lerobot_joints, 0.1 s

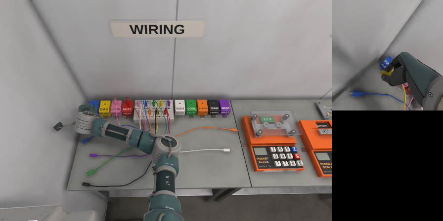R joints 64 7 -77 86 26 -67 65, 594 189 101, 13 17 -98, 95 28 17, 3, tips 18 33 124, 16 57 126, 7 45 63, -10 43 56, -22 42 51. Torso joints 687. Base. Camera 114 -176 910, 54 -2 -84, -2 -100 1
{"j1.pos": 64.1, "j2.pos": 7.0, "j3.pos": -76.7, "j4.pos": 85.9, "j5.pos": 25.6, "j6.pos": -67.5, "j7.pos": 65.1, "grip.pos": 3, "thumb_x.pos": 18.1, "thumb_y.pos": 33.4, "thumb_z.pos": 124.3, "index_x.pos": 15.8, "index_y.pos": 57.2, "index_z.pos": 125.8, "middle_x.pos": 6.8, "middle_y.pos": 44.9, "middle_z.pos": 62.6, "ring_x.pos": -10.0, "ring_y.pos": 43.1, "ring_z.pos": 55.7, "little_x.pos": -22.0, "little_y.pos": 41.9, "little_z.pos": 50.7, "t1.pos": 686.7, "forward.pos": 0.0, "left.pos": 0.0, "turn_left.pos": 0.0}

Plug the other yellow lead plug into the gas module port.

{"j1.pos": 68.5, "j2.pos": 4.4, "j3.pos": -79.0, "j4.pos": 78.3, "j5.pos": 26.4, "j6.pos": -66.1, "j7.pos": 56.8, "grip.pos": 0, "thumb_x.pos": 19.1, "thumb_y.pos": 54.4, "thumb_z.pos": 116.3, "index_x.pos": 19.8, "index_y.pos": 36.2, "index_z.pos": 116.8, "middle_x.pos": 6.7, "middle_y.pos": 44.6, "middle_z.pos": 63.0, "ring_x.pos": -10.1, "ring_y.pos": 43.4, "ring_z.pos": 55.6, "little_x.pos": -21.6, "little_y.pos": 41.9, "little_z.pos": 50.6, "t1.pos": 687.2, "forward.pos": -0.1, "left.pos": -0.1, "turn_left.pos": 0.0}
